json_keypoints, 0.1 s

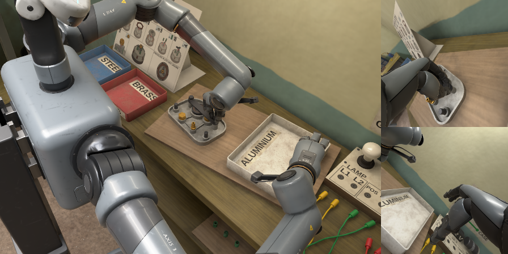R 540 -288 196, 49 19 -85, 73 45 52, 96, tips 17 -13 122, 29 106 123, 6 107 125, -18 107 121. L 519 60 72, 0 2 -100, -32 -95 -1, 8, tips 16 -34 124, 25 -59 125, 6 -58 124, -14 -43 56. Camera -60 -655 969, 39 58 -72, 84 -54 2
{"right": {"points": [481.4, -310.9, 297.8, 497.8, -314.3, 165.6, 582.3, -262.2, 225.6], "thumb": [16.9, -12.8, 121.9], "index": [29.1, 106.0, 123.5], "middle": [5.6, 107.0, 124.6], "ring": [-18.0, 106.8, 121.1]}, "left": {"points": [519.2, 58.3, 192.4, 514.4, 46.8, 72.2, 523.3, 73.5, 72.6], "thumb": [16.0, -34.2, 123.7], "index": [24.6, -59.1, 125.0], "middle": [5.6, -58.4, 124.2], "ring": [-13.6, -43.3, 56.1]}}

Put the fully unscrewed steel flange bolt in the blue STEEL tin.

{"right": {"points": [481.5, -311.1, 297.8, 497.9, -314.4, 165.6, 582.4, -262.3, 225.7], "thumb": [16.8, -12.7, 121.9], "index": [29.1, 105.9, 123.5]}, "left": {"points": [520.8, 59.5, 192.1, 521.3, 50.8, 72.0, 519.2, 70.7, 72.2], "thumb": [18.5, -49.6, 118.7], "index": [23.6, -50.1, 121.8], "middle": [5.6, -52.5, 121.4], "ring": [-13.4, -42.7, 56.3]}}
